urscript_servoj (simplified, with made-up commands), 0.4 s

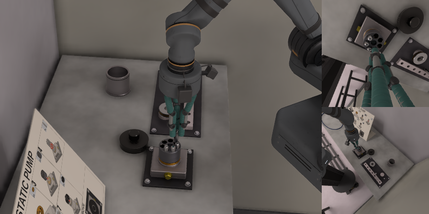R joints -6 -71 29 110 -13 48 -66, 300 354 978, 0 0 -100, 77 64 0, 10. Torso joints 811. Camera -591 926 1880, 68 -40 -62, -49 -87 3
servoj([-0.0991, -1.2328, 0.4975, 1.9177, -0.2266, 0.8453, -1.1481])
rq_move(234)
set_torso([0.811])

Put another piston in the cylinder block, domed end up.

servoj([-0.0871, -1.2451, 0.5465, 1.9324, -0.2037, 0.7694, -1.1265])
rq_move(242)
